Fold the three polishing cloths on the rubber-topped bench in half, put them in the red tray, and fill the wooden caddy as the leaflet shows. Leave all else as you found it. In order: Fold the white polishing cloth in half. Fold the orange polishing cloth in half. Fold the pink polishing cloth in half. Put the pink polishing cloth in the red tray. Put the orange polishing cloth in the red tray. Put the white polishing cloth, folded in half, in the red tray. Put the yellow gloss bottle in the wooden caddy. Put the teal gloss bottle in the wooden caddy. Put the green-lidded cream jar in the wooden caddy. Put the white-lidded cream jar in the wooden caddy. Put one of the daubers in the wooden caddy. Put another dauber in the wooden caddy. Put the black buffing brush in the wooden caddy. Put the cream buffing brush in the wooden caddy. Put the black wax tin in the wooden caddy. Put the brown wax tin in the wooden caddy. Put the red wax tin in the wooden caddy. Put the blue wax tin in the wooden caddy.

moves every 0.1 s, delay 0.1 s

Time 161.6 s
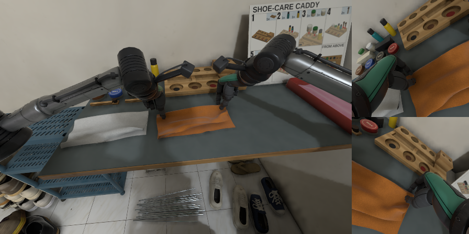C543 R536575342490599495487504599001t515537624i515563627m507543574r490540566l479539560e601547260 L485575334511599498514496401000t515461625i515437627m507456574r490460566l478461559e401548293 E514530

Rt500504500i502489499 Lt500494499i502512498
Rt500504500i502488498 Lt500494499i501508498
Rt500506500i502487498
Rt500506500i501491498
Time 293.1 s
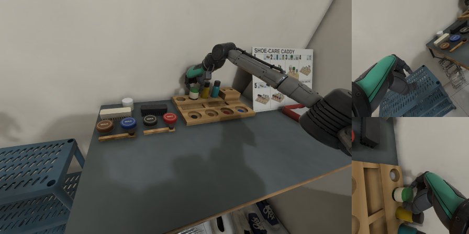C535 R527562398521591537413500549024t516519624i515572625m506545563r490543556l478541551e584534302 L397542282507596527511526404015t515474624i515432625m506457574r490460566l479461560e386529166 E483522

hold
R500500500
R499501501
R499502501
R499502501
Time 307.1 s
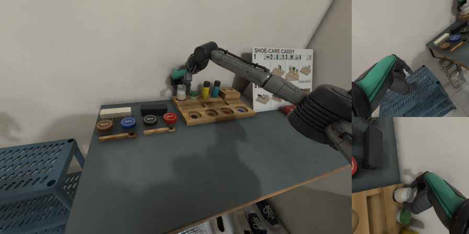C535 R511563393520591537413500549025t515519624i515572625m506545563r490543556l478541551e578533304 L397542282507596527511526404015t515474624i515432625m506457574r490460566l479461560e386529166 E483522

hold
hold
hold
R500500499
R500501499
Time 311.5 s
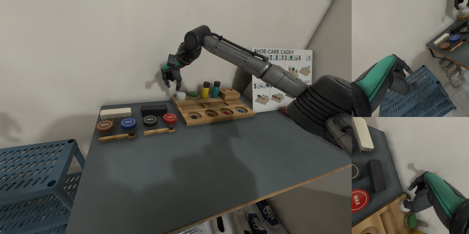C535 R500553381515596522422498563017t515525625i515570626m506544574r490540566l479539560e576529305 L397542282507596527511526404015t515474624i515432625m506457574r490460566l479461560e386529166 E483522

R477493475490511508500i500496499
R476494474491512508500t501507499i501492498m500500499r500500499l500500499
R476496473491512508500t500501500i500499500m499500500r499500500l501500500e494495501
R475499470491511509500t500501500i500501500m500500501e497496500
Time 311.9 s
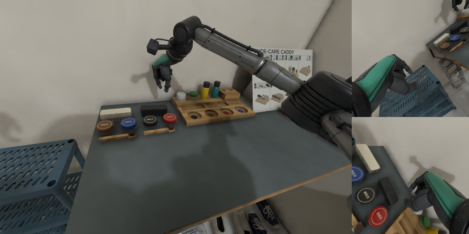C535 R489551369505600506435499576008t516529624i516562625m506544574r490540565l479539559e572527305 L397542282507596527511526404015t515474624i515432625m506457574r490460566l479461560e386529166 E483522

R475501467492511510500m500500501r500500501
R474503462493511511500i499502500
R473508458494511511500
R472510455494511511500
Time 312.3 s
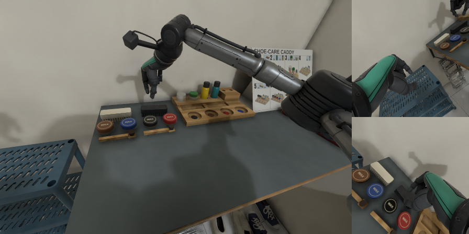C535 R477552354491600497448498585011t515528624i515565625m506544575r490540566l479539560e572528306 L397542282507596527511526404015t515474624i515432625m506457574r490460566l479461560e386529166 E483522

R472512455493511511500
R474514458493511511500e496506502
R475516462493511511500e495506502
R478517469494511511500e495508502
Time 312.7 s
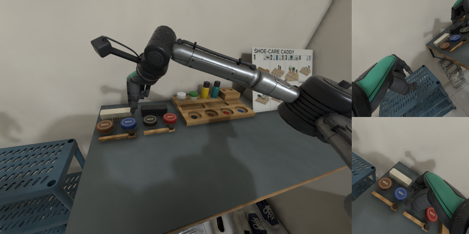C535 R466558337475596492462498592011t515528624i515565625m506544575r490540566l479539560e571530306 L397542282507596527511526404015t515474624i515432625m506457574r490460566l479461560e386529166 E483522

R481519477494510511500e494510502
R485524485496507507500
R487526491
R490524495
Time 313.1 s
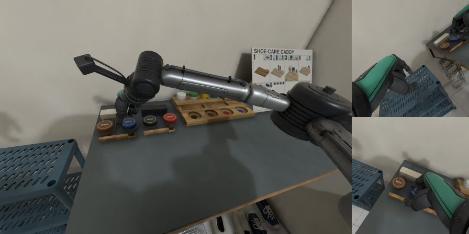C535 R459566330464593490471500596011t515528624i515565625m506544575r490540566l479539560e569535307 L397542282507596527511526404015t515474624i515432625m506457574r490460566l479461560e386529166 E483522

R494520497
R498511499
hold
hold
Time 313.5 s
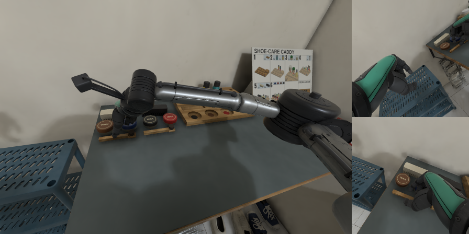C535 R457572330464593490471500596011t515528624i515565625m506544575r490540566l479539560e567537307 L397542282507596527511526404015t515474624i515432625m506457574r490460566l479461560e386529166 E483522

hold
R500502500
R500504501
R500506501
R499508502
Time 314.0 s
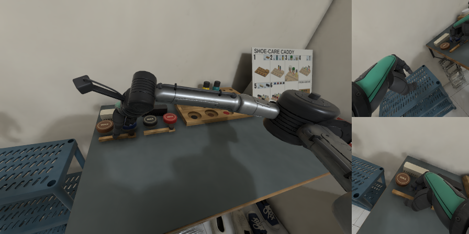C535 R457573330464593490471500596011t515528624i515565625m506544575r490540566l479539560e567538307 L397542282507596527511526404015t515474624i515432625m506457574r490460566l479461560e386529166 E483522

R499509501
R500510500
R501508499
R501506500
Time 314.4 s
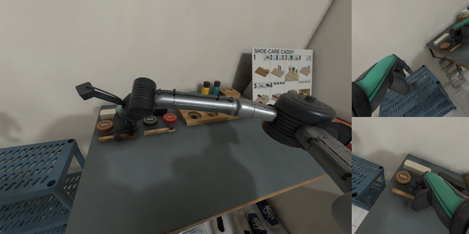C535 R457577330464593490471500596011t515528624i515565625m506544575r490540566l479539560e567540307 L397542282507596527511526404015t515474624i515432625m506457574r490460566l479461560e386529166 E483522

R500502500
hold
hold
Rt500505500i501496500
hold
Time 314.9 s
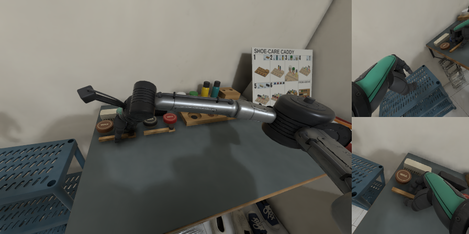C535 R457578330464593490471500596010t515529624i515564625m506544575r490540566l479539560e567540307 L397542282507596527511526404015t515474624i515432625m506457574r490460566l479461560e386529166 E483522

Rt499505500i500496500
Rt499505500i500496500
Rt500505500i500496500
Rt500505500i501496500
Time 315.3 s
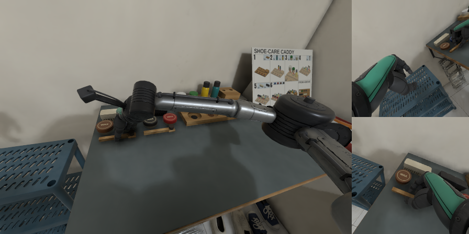C535 R457578330464593490471500596002t515534625i516560626m506544575r490540566l479539560e567540308 L397542282507596527511526404015t515474624i515432625m506457574r490460566l479461560e386529166 E483522

Rt500502499i500499499
Rt501507498i501494498m500500498r500500499l500500499 L500500500
Rt501512496i502489496m500500497r500500497l500500497
Rt501515495i502486495
Rm500500497r500500497l501500497
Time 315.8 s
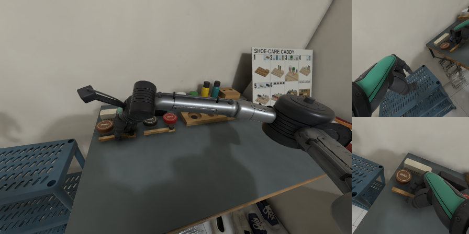C535 R457578330464593490471500596000t515536624i516558625m506544572r490540564l479539558e567540307 L397542282507596527511526404015t515474624i515432625m506457574r490460566l479461560e386529166 E483522

Rt501512496i502488496m500500497r500500497l501501497
Rt501507498i501493498m500500497r500500497
Rt501506498i501494498m500500497r500500497l500500498
Rm500500497r500501497l500500498
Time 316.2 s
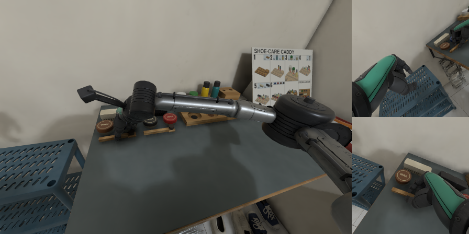C535 R457578330464593490471500596000t515536624i516559625m506544569r491540560l479540555e567540307 L397542282507596527511526404015t515474624i515432625m506457574r490460566l479461560e386529166 E483522

Rm500500497l500501498
Rm500500497
R500499500
R500494500r499501499
R500488500e500492500
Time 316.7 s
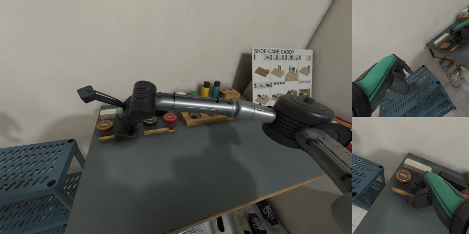C535 R457578330464593490471500596001t515536624i516559625m506544565r491541558l479541553e567540307 L397542282507596527511526404015t515474624i515432625m506457574r490460566l479461560e386529166 E483522

R500481500e499488500
R501477500500499499500
R504476501503497497500
R509478502507494494500
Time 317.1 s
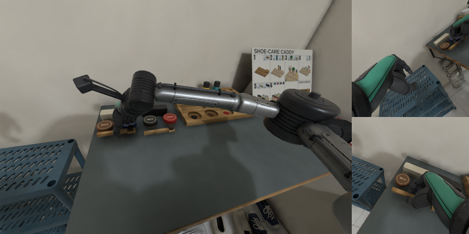C535 R457571330464593490471499596001t515536624i516559625m506544565r490541558l479541553e567537308 L397542282507596527511526404015t515474624i515432625m506457574r490460566l479461560e386529166 E483522

R518479505510492493500
R528480507510491492500
R539481511510491492500
R545482512511491491500e536490488
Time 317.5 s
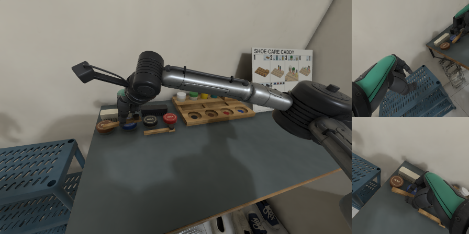C535 R466562333475597499460491591001t515536624i516559625m506544565r490541558l479541553e575531305 L397542282507596527511526404015t515474624i515432625m506457574r490460566l479461560e386529166 E483522

R548484513511491491500e539493485
R549485513511490491500t501507498r500501500e539495482
R547487513510490491500t501509498i501492498r500501499l500500499e537498481
R545488513510491491500t501506498i501494498e532499481
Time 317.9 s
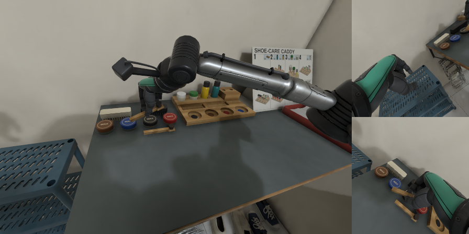C535 R486556338486598512447483583000t515536624i516559625m506544565r490542558l479541553e591529298 L397542282507596527511526404015t515474624i515432625m506457574r490460566l479461560e386529166 E483522

R542490514510491491500e530502481
R542489516511491491500r500500501l500500501e530502479
R543491518511491491500t501507498e528502478
R544491521511491491500
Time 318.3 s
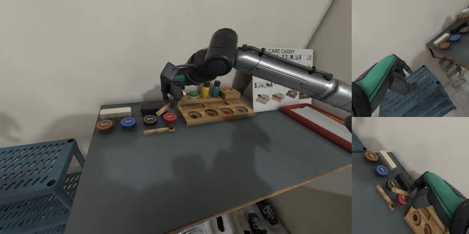C535 R501552343495597523436480574001t515536624i516558625m506544565r490542557l478541552e600529292 L397542282507596527511526404015t515474624i515432625m506457574r490460566l479461560e386529166 E483522

R544491523510491491500
R544492524510491491500
R544492526511491492500
R544493528511491492500t501508498i501493498r500500499
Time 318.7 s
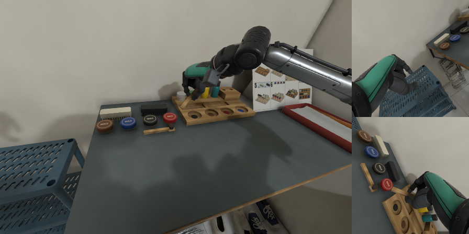C535 R521548354504592539423478561001t515536624i516558625m506544565r490542558l478541553e611532281 L397542282507596527511526404015t515474624i515432625m506457574r490460566l479461560e386529166 E483522

R544494529511491491500t501507498
R543494529511491491500t501509498i501492498m500501499l500501499
R542494530511491491500t501510497i501490497r500501499
R541495530511491491500t501511496i501489496m500501498l500501499
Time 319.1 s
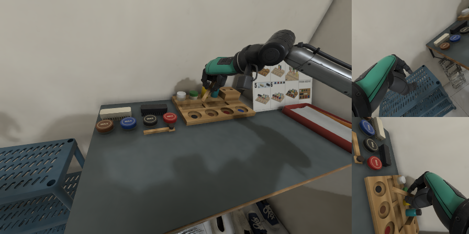C535 R539545366509585553414480547001t515536624i516559625m506545565r490542557l478541552e615534276 L397542282507596527511526404015t515474624i515432625m506457574r490460566l479461560e386529166 E483522

R539497530512490491500t501513496i502487496r500501499
R538498530512490491500t501514495i502486495
R536498530511491491500l501500499
R534499530511492491500t502514495e500498501
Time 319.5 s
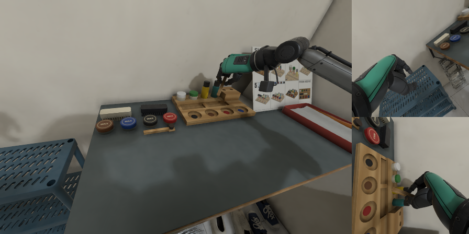C535 R555543379511574566407485532000t515536624i516558625m507545563r490543557l478542552e616535274 L397542282507596527511526404015t515474624i515432625m506457574r490460566l479461560e386529166 E483522

R531501530510493493500
R530501532508494494500
R528504536506495495500t501509497i501491497
R526505539506495495500t501508498i501492498r499500499
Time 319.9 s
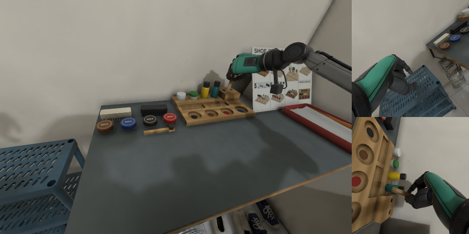C535 R566543390510566575403490522000t515536624i516558625m507545563r490543556l478542551e615535276 L397542282507596527511526404015t515474624i515432625m506457574r490460566l479461560e386529166 E483522

R524507539506495495500t501507498i501494498
R521507536506496495500t501508497i501492497
R516507530505497495500t501510497i501490496
R512508524504497496500t501511496i502489496
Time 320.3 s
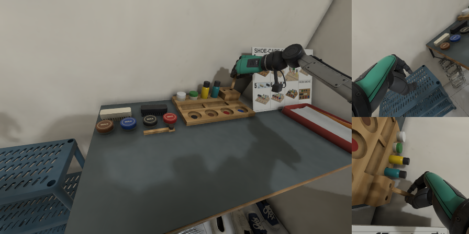C535 R576546407509559581401495514001t515536624i516558625m507545563r489543556l478542551e606536287 L397542282507596527511526404015t515474624i515432625m506457574r490460566l479461560e386529166 E483522

R508508518503498497500t502513496i502488496
R506509514t501509498i501492498
R503508509t501506498i501495498r500500501l500500501
R502507505i501494498m500499501
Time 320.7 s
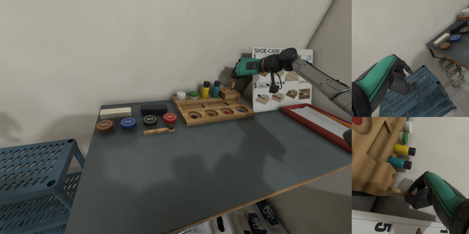C535 R579550414508556582401498512001t515536624i516558625m507545563r489543556l478542551e600537292 L397542282507596527511526404015t515474624i515432625m506457574r490460566l479461560e386529166 E483522

R500504502t501506498m500499502l500499501
Rr500499501l501499501
hold
hold
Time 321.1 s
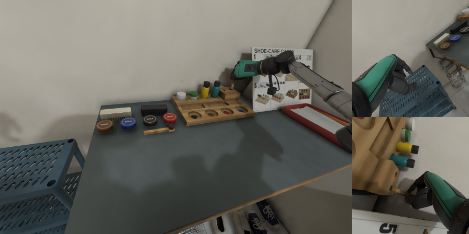C535 R579551415509556583401498512001t515536624i516559625m507544565r490542558l478541552e600537293 L397542282507596527511526404015t515474624i515432625m506457574r490460566l479461560e386529166 E483522

R500500500
R499501500
R499502500
R499502500
hold
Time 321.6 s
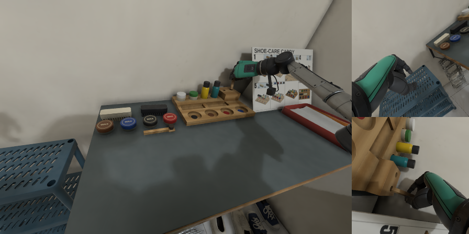C535 R579552415509556583401498512001t515536624i516559625m507544565r490542558l478541552e600538293 L397542282507596527511526404015t515474624i515432625m506457574r490460566l479461560e386529166 E483522

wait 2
R499499500
R499500500
hold
R500501499
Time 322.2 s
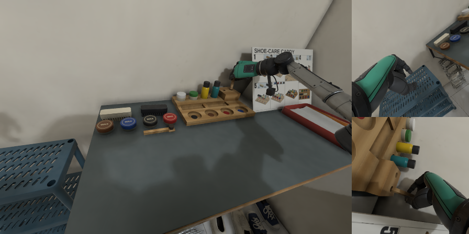C535 R579552415509556583401498512001t515536624i516559625m507544565r490542558l478541552e600538293 L397542282507596527511526404015t515474624i515432625m506457574r490460566l479461560e386529166 E483522

R500501500
R500501500501500500500
R500501500502500500500
R500501499503500500500
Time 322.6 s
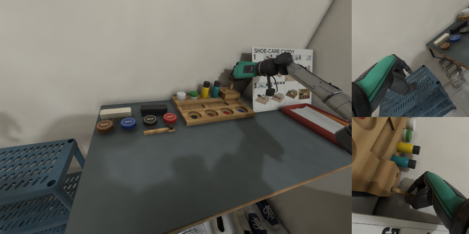C535 R579553415509555583401498512001t515536624i516559625m507544565r490542558l478541552e600538292 L397542282507596527511526404015t515474624i515432625m506457574r490460566l479461560e386529166 E483522

R500502498504499500500
R499502496506499499500
R500503496506500499500i501493498
R500504496506500499500t501508498i501491497r500501500
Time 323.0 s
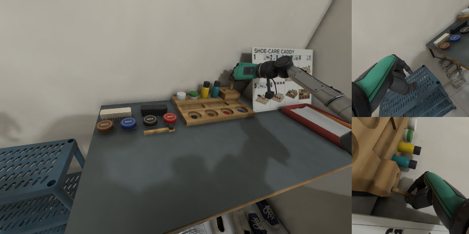C535 R579553414509549587401498511001t515536624i516559625m507544565r490542558l478541552e604540289 L397542282507596527511526404015t515474624i515432625m506457574r490460566l479461560e386529166 E483522

R500504496506500500500t502510498i501490497m500501499r500501499l500501499
R499505496506500500500t503511497i502489496
R499505497505500499500t504513496i502487496m500501498
R499505497505500499500t504514495i503486495r500500499
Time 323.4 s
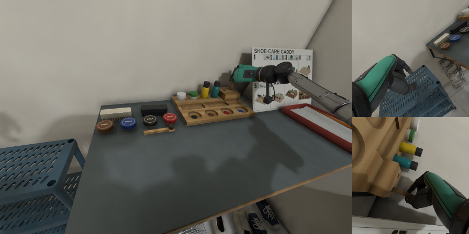C535 R579554413509542590401497512001t514536624i516558625m507545564r490543557l478542551e607542286 L397542282507596527511526404015t515474624i515432625m506457574r490460566l479461560e386529166 E483522

R500504497505500499500t503514495i502486495
R500504498
hold
R500503500501500500500
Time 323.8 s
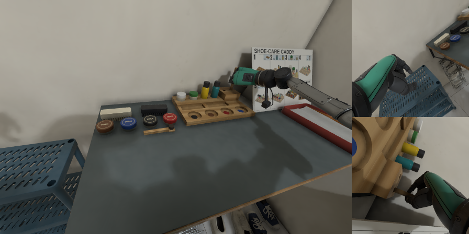C535 R578554412510537593401498512000t515536624i516558625m507545563r490543556l478542551e609543284 L397542282507596527511526404015t515474624i515432625m506457574r490460566l479461560e386529166 E483522

hold
hold
R500502501499499500500
hold
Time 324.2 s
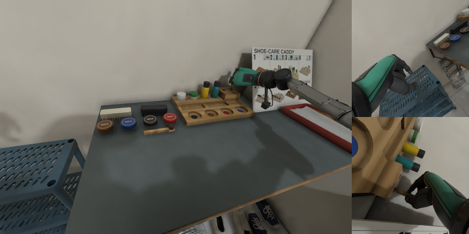C535 R579554412510535593401497512000t515536624i516558625m507545563r490543556l478542551e609543284 L397542282507596527511526404015t515474624i515432625m506457574r490460566l479461560e386529166 E483522

hold
hold
R500502500
hold
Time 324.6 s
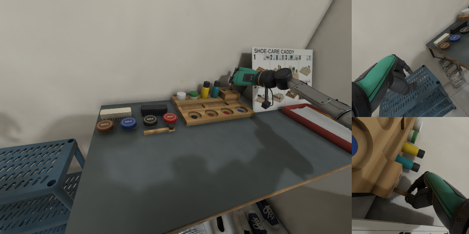C535 R579554412509536593401497511000t515536624i516558625m507545563r490543556l478542551e609543284 L397542282507596527511526404015t515474624i515432625m506457574r490460566l479461560e386529166 E483522

R500501500e501496499
R500500501
R500499501
hold
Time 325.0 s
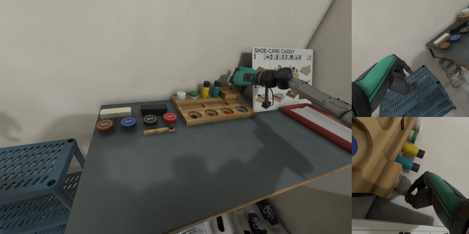C535 R579554412509536593401497511000t515536624i516558625m507545563r490543556l478542551e609542284 L397542282507596527511526404015t515474624i515432625m506457574r490460566l479461560e386529166 E483522

R501499500t502509498i501490497r500501499
Rt502505499i501494498
Rm500499501r500500501
R500499500m500499502l501499501
